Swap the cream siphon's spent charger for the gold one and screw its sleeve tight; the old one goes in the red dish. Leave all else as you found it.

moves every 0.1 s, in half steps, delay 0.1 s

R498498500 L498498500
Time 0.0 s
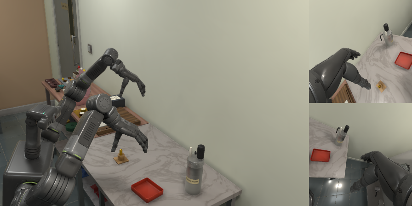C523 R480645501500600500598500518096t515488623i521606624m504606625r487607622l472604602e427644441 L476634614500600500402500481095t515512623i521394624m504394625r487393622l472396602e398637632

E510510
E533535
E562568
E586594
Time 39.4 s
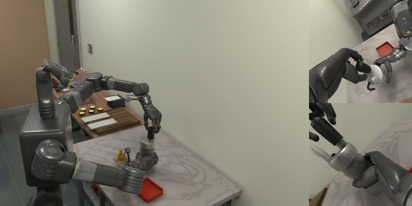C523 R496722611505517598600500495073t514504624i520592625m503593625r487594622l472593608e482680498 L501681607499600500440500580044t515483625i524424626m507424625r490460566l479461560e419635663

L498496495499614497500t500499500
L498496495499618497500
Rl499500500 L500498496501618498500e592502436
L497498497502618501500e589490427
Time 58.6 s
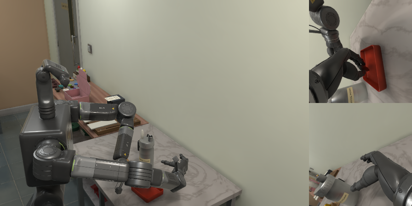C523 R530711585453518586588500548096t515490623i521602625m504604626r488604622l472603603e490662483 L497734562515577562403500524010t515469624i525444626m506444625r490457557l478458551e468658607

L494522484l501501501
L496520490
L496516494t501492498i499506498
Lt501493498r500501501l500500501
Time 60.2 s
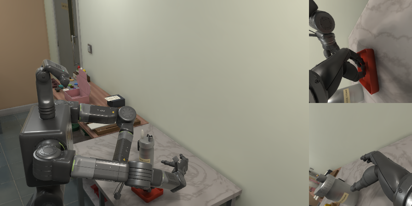C523 R530711585453517586588500548096t515490623i521602625m504604626r488604622l472603603e490662483 L496737558515576563403500523017t515473624i525441626m506440625r490458559l478459554e468661603

L495392507490478494500i499485499m500486500e500446520
L493386512486470492500t500505500i499492499r500501505l501502503e497452523
L490388524484464491500t501500500r500500502l501502503e494448530
L484392534484464491500m500499500r500500502l501501503e490426530
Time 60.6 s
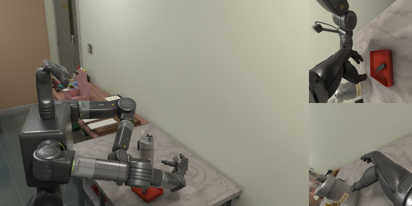C523 R530711585453517586588500548096t515490623i521602625m504604626r488604622l472603603e490662483 L496717560510580559401505510044t515484624i524424625m506425625r490460564l478460556e468651608

L479396545485464489500t500499500e483402530
L473400554485464489500l500500501e472384532
L468412562484464491500e459382537
L463420573484462491500e445384549
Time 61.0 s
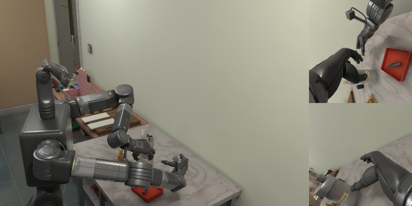C523 R530712585452517586588500548096t515490623i521602625m504604626r488604622l472603603e490662483 L492696568502586551402512484043t515483624i524424625m507424625r490460566l479461559e465633614

L458434584484462491500e432392554
L453450591484464491500e420404558
L450466598484464491500e413420559
L448482600484462491500e417458574
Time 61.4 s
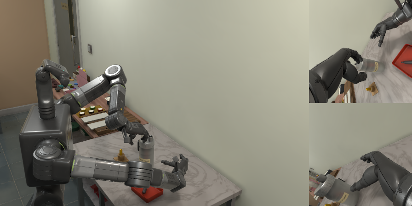C523 R530711585452518586588500548096t515490623i521602625m504604626r488604622l472603603e490662483 L484683583496591540410515459043t515483624i524424625m507424625r490460566l479461559e451611625

L448502600484462491500e427500587
L450522598484464491500e434530592
L454538596486464492500e438542587
L454552589486464492500e440556581
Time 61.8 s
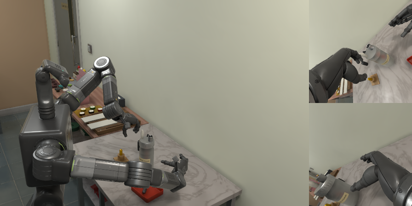C523 R530711585453518586588500548096t515490623i521602625m504604626r488604622l472603603e490662483 L474683603494596528425514436043t515483624i524424625m507424625r490460566l479461559e436608642

L456564579486464492500e444574576
L459574572484464491500e444580566
L464580565484464491500e445572555
L469586559485464489500e445578549
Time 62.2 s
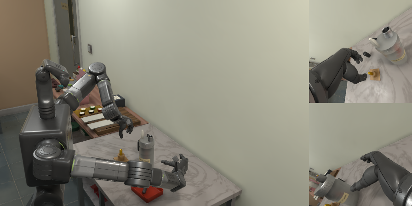C523 R530711585453518586588500548096t515490623i521602625m504604626r488604622l472603603e490662483 L465696620494599515444509418043t515483624i524424625m507424625r490460566l479461559e423621658

L473582549487468490500e449584539
L477574540488472493500e453580530
L481558529492478494500e460560522
L488544519493482495500e473548513
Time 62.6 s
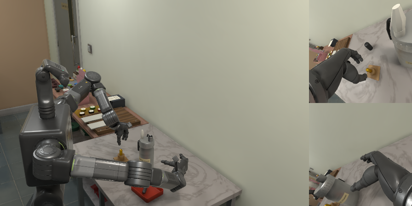C523 R530711585453518586588500548096t515490623i521602625m504604626r488604622l472603603e490662483 L459715631498600503467502406043t515483624i524424625m507424625r490460566l479461559e411640667

L492526510495488496500e482530506
L497510503
L498502499
hold
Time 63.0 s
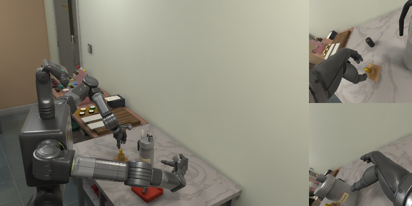C523 R530712585453518586588500548096t515490623i521602625m504604626r488604622l472603603e490662483 L458720633500600500474500404043t515483624i524424625m507424625r490460566l479461559e409644668

hold
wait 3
L498498495
hold
hold
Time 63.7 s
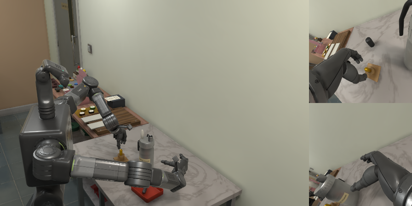C523 R530711585453518586588500548096t515490623i521602625m504604626r488604622l472603603e490662483 L458720633500600500473500404043t515483624i524424625m507424625r490460566l479461559e409644668

hold
L496510498t500495500i500504500m500505500
L496524498
L496536498t500495500i500504500
Re499500502 L497538497t500495500i500504500m500505500e507528499
